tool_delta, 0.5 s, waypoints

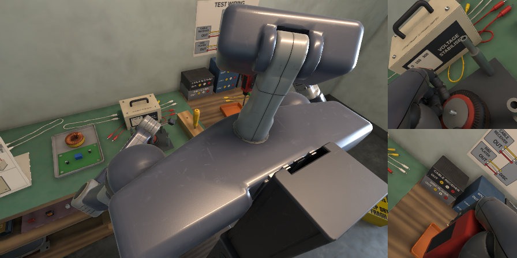R 279 468 743, 0 100 0, -49 0 87, 36, tips 15 13 124, 20 64 127, 3 64 127, -13 56 122, -28 56 109. L -165 745 608, 0 100 0, 44 0 -90, 28, tips 16 -17 107, 16 -76 108, 6 -44 75, -10 -40 66, -22 -39 60. Base. Camera 789, 6 73 68, 100 -8 0

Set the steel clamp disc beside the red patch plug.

R500500499500500500485t504536491i500477492m501487495r500500500 L500501501500500500492t500494499i501507499m500500499r500500499l501500499 B500500500
